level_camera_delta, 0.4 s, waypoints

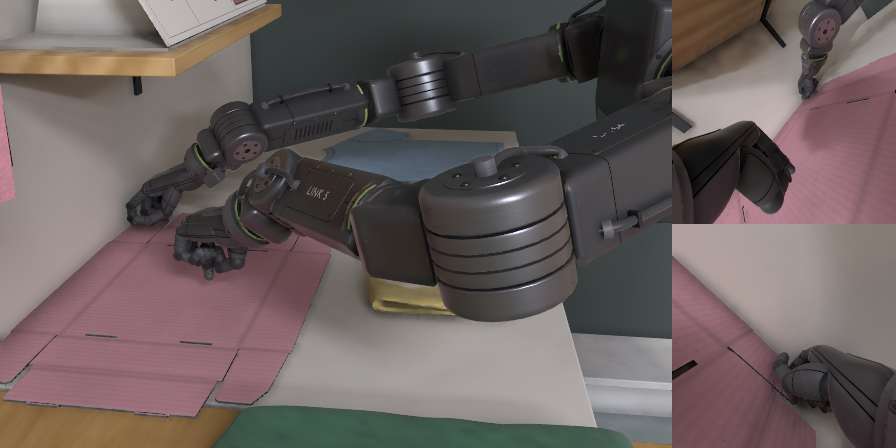R -271 441 1095, -19 98 3, -97 -19 14, 0, tips 38 66 77, 12 76 99, 5 36 63, -8 34 56, -18 33 51. L -153 389 832, -26 95 20, 75 32 -58, 0, tips 18 -37 68, 15 -40 104, 5 -37 62, -8 -33 56, -19 -32 50. Base. Camera 429, 0 37 93, 100 1 0

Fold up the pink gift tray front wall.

R496500474t499499500i500500500m500500500r500500500l500500499 L500500500t500500500i500500501m500500501r500500501l500500500 B500500500
